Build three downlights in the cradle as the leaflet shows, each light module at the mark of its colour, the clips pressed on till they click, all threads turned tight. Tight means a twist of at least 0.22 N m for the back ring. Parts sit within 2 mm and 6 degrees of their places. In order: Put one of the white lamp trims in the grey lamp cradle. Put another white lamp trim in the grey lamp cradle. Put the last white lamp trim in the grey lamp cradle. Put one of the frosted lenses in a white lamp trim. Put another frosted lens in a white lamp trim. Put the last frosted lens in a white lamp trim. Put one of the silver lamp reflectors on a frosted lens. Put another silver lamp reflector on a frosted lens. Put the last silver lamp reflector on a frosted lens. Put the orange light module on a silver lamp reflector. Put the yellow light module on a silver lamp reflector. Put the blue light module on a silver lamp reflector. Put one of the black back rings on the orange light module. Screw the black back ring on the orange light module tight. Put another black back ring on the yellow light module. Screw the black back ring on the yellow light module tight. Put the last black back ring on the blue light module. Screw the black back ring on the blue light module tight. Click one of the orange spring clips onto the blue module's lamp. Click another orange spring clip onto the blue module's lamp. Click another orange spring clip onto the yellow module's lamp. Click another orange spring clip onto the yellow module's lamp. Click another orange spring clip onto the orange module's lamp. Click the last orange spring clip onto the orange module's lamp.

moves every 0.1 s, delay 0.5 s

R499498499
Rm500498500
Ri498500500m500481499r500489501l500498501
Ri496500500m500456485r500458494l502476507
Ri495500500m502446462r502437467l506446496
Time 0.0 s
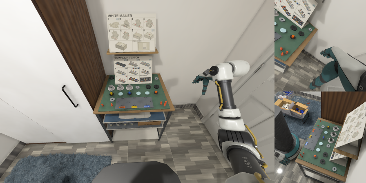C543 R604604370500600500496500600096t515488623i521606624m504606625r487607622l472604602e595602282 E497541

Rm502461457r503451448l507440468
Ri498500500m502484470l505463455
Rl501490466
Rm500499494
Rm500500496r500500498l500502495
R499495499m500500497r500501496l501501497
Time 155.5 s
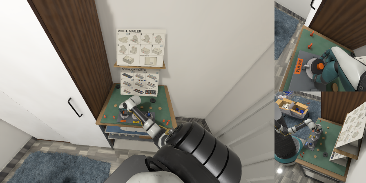C542 R470677372500600500419500559035t515511625i516579625m507544568r490540561l479540555e533635293 E457542

R501500498500559499500
R501500498500559499500m500501499r499501499l500501499
R501499498500560499500
R500499498500560499500
R500499499500560499500r500501499
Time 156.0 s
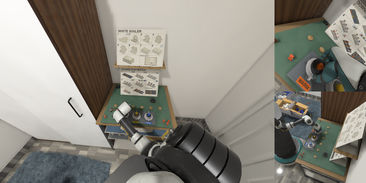C542 R471677373499600500504500600035t515511625i515579625m507544564r491541558l479541552e514637282 E457542

R500499498500558500500
R500498498500557500500
R501498497500547500500
R500497497500527500500
hold
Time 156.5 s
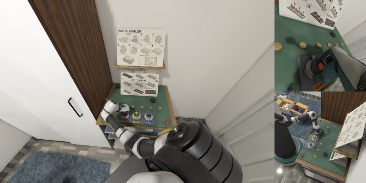C542 R471678373500600500587500549036t515511625i515579625m507545563r490542557l478542551e495626294 E457542

R500498498
hold
Rt500511499i501488499r500501500
R500499499500499500500t500504500i501495500
R500498499t500499500i500501500r500499500
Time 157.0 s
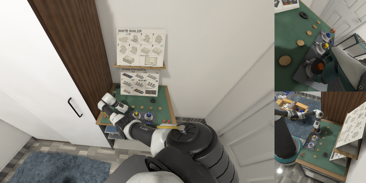C542 R471678372500600500599500488036t515511625i515579625m507545563r490542556l478542551e486613307 E457542

R500497498t500497500i500503500r500499500
R500495498500497500500t500495500i500504500
R500496499500480500500
R500497500500459500500t500499500i500504500m500500502r500500501l500499501
R500499498500445500500m500499506r500498503l501498503
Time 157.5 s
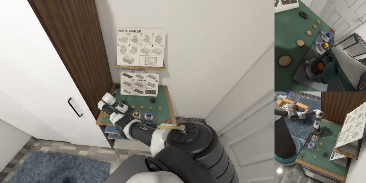C542 R471678372500600500599500489037t516510625i515580626m507545563r490542556l478542551e486613308 E457542

R500498498501441500500m500498507r500499506l501498505
R500499499501440500500m500499507l500499503
R500499499501439500500m500500505r500500503l500500502
R500499500501440500500r500500502l500500502
R500499500501440500500m500501502r500500502
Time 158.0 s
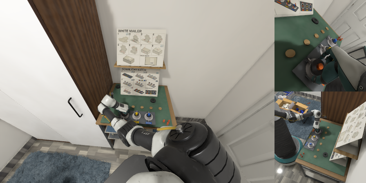C542 R471677372499600499594501534044t516506625i515586626m507544566r490541558l478540552e492623297 E457542

R499498500501439500500r500500502l500500502
R498498499500440500500r500500502
R499499499500440501500r500500502l501500502
R499499499500441501500
R499499499500442501500
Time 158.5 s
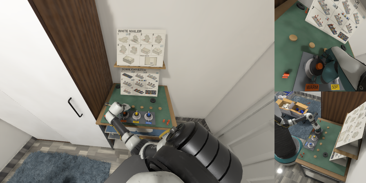C542 R471677373500600500520500598043t516507625i515586626m507543573r490540563l478539557e511636282 E457542

R498498499499442501500
R499498499499442500500
R499498499499442500500
R499498499499443501500
R499498499498442501500
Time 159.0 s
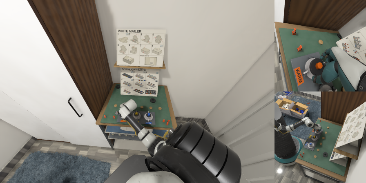C542 R470677372501600501421500562043t516507625i515586626m507544574r490540566l479539559e531636290 E457542

R500497499498444500500
R499497498499446500500
R500497498499452500500
R500497497499469500500
R500496497499486500500
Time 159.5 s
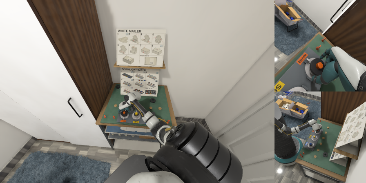C542 R470677372501600501402501478043t516507625i515586626m507544574r490540566l479539559e529626310 E457542

hold
hold
hold
R500499499500501500500t500503500i500496500
R499499499500503500500
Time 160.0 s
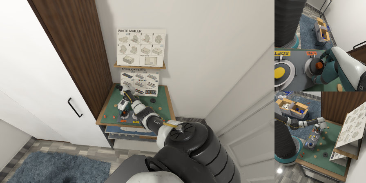C542 R470677372500600500436500423043t516507625i515586626m507544574r490540566l479539559e512615321 E457542

R500498499500506500500
R500498499500511500500t500503500i500496500
R501498499500526500500i500496500
R500499499500542500500t500503500i500501500
R501499498500553500500i500498500
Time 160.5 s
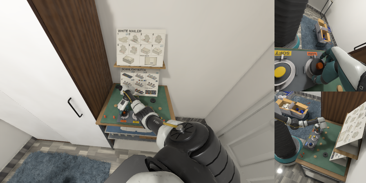C542 R470677372500600500435500424040t516509625i515583626m507544574r490540566l479539559e512615321 E457542

R500498498501558500500t500507499i500491499m500500498r500500498l500500498
R500498498501558500500t501512499i501485498m500500497r500500497
R499499499501558500500t501512499i501485498m500500497l501500497
R499499500500557501500t502515498i501484498m500500497r500500497
R499499500501556501500m500500497r500500497l501500498
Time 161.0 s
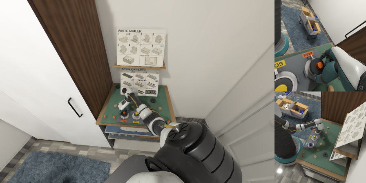C542 R470677372501600500406500466038t515511625i515583626m507544574r490540566l479539559e527624313 E457542

R499499500501557500500m500500497r500500497l500500498
R500499500501557499500m500500497r500500497l500500498
R500499499500558499500
R500499499500558499500m500500497r500501497l500501498
R499499499500559499500
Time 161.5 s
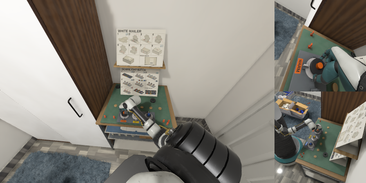C542 R470677372500600499419500559035t515512624i515580625m507544569r490540562l480539556e533635293 E457542

R500499500501560498500m500500497r499501498l500501498
R500499499501560498500
R500499499500560498500
R499499499500560499500m500501499r500501499l500501499
R499498499500560499500
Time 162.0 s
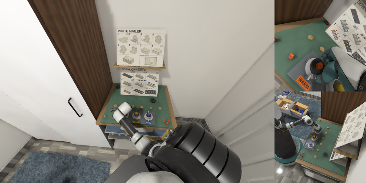C542 R471678373499600499504501600035t515512624i515580625m507544565r491541558l479540553e515637282 E457542

R500498498499558499500
R500498498499557499500t504516499r500501499
R500498498499547499500
R500497498499527499500
hold
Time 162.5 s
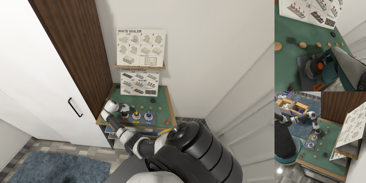C542 R471678373499600501587501549036t514512624i515579625m507545563r490542556l478541551e495627294 E457542

hold
hold
Rt501512499i501488499
Rt500505500i500496500
R500497499500499499500t500499500i500501500
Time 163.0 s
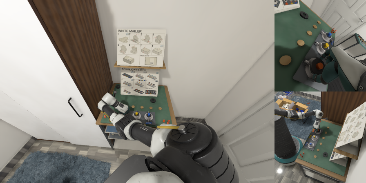C542 R471678372499600500599501488036t516512624i515579625m507545563r490543556l478542551e486613307 E457542

R500495499500496499500t500497500i500503500
R500496499500479500500t500495500i500504500
R500498499500461500500i500504500
R500499497500449500500t500498500i500503500m500500501r500500501
R500498498501446500500m500499505r500499504l500499504
R500498499501446500500t499501500m500498507r500499503l500499503
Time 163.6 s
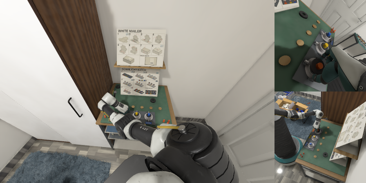C542 R471677372500600500599500489038t516510624i515581626m507545563r490543556l478542551e486613307 E457542

R500499499500446500500m500498507r500498506l501498505
R499499500500446500500m500500506r500499504l500500503
R500499499500446500500r500500504l500500503
R500499499501447500500m500501503r500500503l500500503
R499499499501447500500l500500502
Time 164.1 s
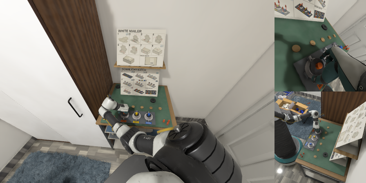C542 R471677373500600500582500557044t516506624i515586626m507544566r490542558l478541553e498630290 E457542

R499499499500446500500r500500502
R499499499500446501500r500500501l501500501
R499499499499446501500l501499501
R499499499499446501500
R499499499499446500500
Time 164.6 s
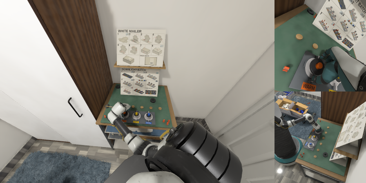C542 R471677373500600500504500600043t515507625i515586626m507544574r490541564l478540558e516637282 E457542

R499499498499446500500
R499498498499445500500
R499498499499449501500
R499498499499467501500
R500498499499486501500
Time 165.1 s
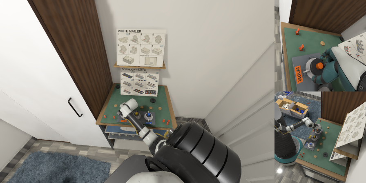C542 R470677373501600500423500564043t515507625i515586626m507544574r490541566l479539559e533635293 E457542

hold
hold
hold
hold
hold
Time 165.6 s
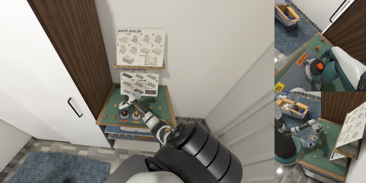C542 R470677372500600501400500494043t515507625i515586626m507544574r490541566l479539559e533628307 E457542

R499499499
hold
hold
hold
Rt500504500i500496500
R500499499500502500500
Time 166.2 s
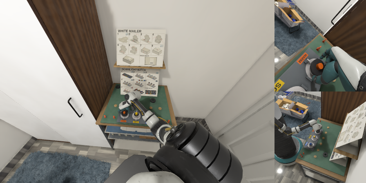C542 R470677372500600500400500493043t515507625i515586626m507544574r490541566l479539559e533628307 E457542

R500499499500505500500t500504500i500496500
R500498499500511500500t500498500i500495500
R500498499500527500500
R500499499500544499500t500503500i500497500
R500500499500554500500t500510499i501493499m500500498r500500498l500500498
R500499499501557500500t501515499i502487498m500500497r500500497
R501499499501557500500t501514499i501486498m500500497l501500497
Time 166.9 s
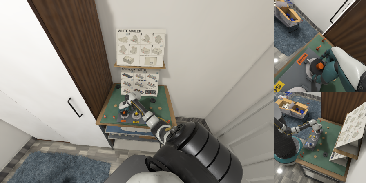C542 R470677372500600500400500500038t515509625i515581626m507544574r490541566l479539559e533628306 E457542

R500499500500557499500t502515499i501484498m500500497r500500497
R501499500500557499500m500500497r500500497l501501498
R501500499500559499500m500500497l500500498
R501500499500560499500m500500497r500500497l500500498
R501500498500560499500
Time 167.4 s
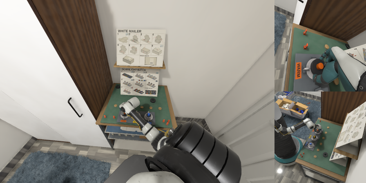C542 R470677373499600500442500582035t515512624i516580625m507544571r490540563l479539557e530636288 E457542

R501500498500559499500t500514498m500500497r499501497l500501498
R501500498500560499500
R501500498499560499500m500500497l500501498
R500499498499559499500
R500499498500558499500m500501498r500501499l500501499
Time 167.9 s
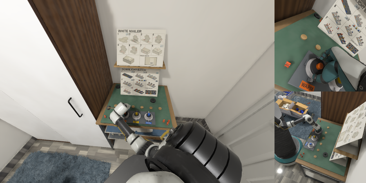C542 R471677373499600500537500593035t516512625i516580625m507544567r491540559l479539554e509636283 E457542

R500499497500556499500
R501499497500544500500
R501498497500524500500r500501499
hold
hold
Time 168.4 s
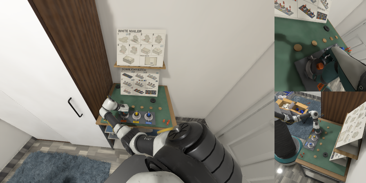C542 R471678373500600500596500527035t515512624i516580625m507544563r490541557l478541552e491622299 E457542

hold
R500499499500499500500t500511499i500488498
Rt500504500i500496500
R500497499t500499500i500501500
R500496499500496500500t500497500i501503500
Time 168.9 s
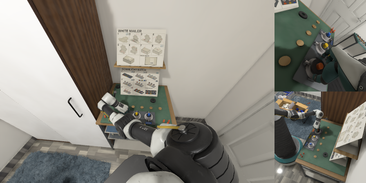C542 R471678372500600500599500488036t516511624i516579625m507545562r490543556l478542551e486613308 E457542

R500497499500479500500t500495500i501505500
R500498499500461500500i500504500
R500499498500450500500t500499500m500499504r500500503l500499501
R500498499501447500500i499501500m500498507r500499504l501498505
R500498499501446500500t499501500m500499508r500498507l500499504
R500499499500447500500m500500506l500499503
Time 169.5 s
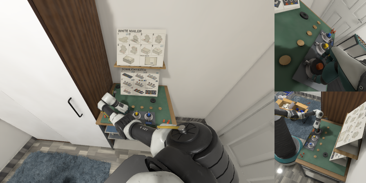C542 R471677372500600500600500506042t516507624i516584625m507545562r490543556l478542551e487615305 E457542

R499499500500447500500m500500504r500500503l500500502
R499499500500447500500m500500503r500500502
R500498499501446500500r500500502l501500502
R500498499501447501500
R499499499500447501500r500500502l500500502
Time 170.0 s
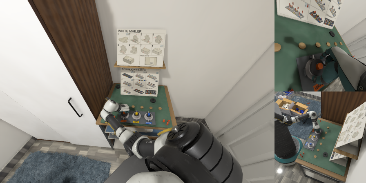C542 R471677373500600499557501582043t515507624i515586625m507543572r490540563l478540556e501632287 E457542

R499499499500450500500
R499499499500467500500l500500501
hold
hold
hold
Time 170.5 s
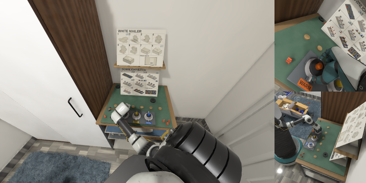C542 R470677373500600500479500598043t515507624i515586625m507543574r490541565l479540558e519638282 E457542

R500499499500500500500
Rt500505500i500495500
R500499499500501500500
R500499499500502500500t500505500i500495500
R499498499500505500500t500499500i500495500
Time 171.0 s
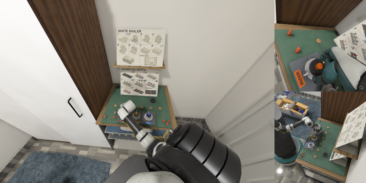C542 R470677373500600500452500588043t515507624i515586625m507543574r490541566l478539559e525637285 E457542

R499498499500511500500t501499500i500499500
R500499499500526500500t501506500i500495500r500500499
R500500499500541500500t501512500i501490499m500500497r500500497l501500498
R500499499500549500500t501515499i501486498
R499499499500552499500i501486498m500500497r500500497l501500497
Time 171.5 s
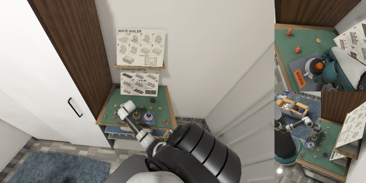C542 R470677373500600500454500589037t514510624i515581626m507543574r490541566l478539559e525637285 E457542

R500500499500552499500t502515499i501485498m500500497r500500497
R500499499500549499500m500500497r500500497l500500498
R500499499500532500500m500500497r500500497l500500498
R499499500500515500500t502516498m500500497r500500497l500500498
hold
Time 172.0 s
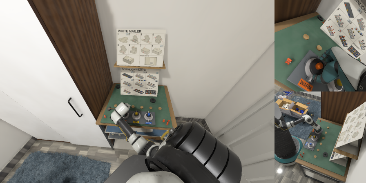C542 R471677373500600500517500599035t514511624i515579625m507543571r490541563l479540557e511636282 E457542

R500499499t503516498m500500497r500501497l500501498
hold
Rt502508499i501492499m500500499r500500499
R499499499500499500500t499500500i499500500m500500502r500499502l500499501
Rt500498500i500502500
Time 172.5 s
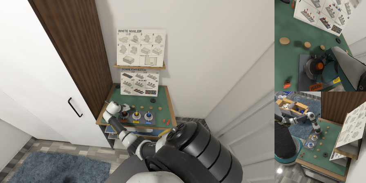C542 R471677373500600500560500580035t513511624i515579625m507544566r490540559l479540554e502632286 E457542

R500500499t500496500i500504500r500500501
R500500499t501495500i501506500m500500502r500500502l500500502
R500500499t501497500m500500505r500500503
Rt501500500m500500506r500500504
R500499499r500500504l500500502
Rm500500503
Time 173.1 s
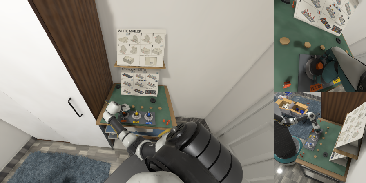C542 R471678373500600500559500581038t513509624i515581625m507544566r491540559l478540553e502632286 E457542

Rr500500502
Rr499500502l501500502
Rt501505500i500495500l501499503
Rr500500501
Rt500505500i499495500
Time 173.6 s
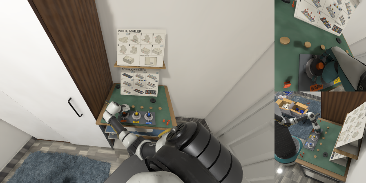C542 R471678373500600500559500581043t514507624i515586625m507543573r491540564l478540556e502632286 E457542

Rt500499500i500495500
Rt500501500i500499500
Rt501511499i501490499m500500499r500500498l500501499
Rt501522497i501481497m500500497r500500497l500500498
Rt502527496i503475495r500500497l501500497
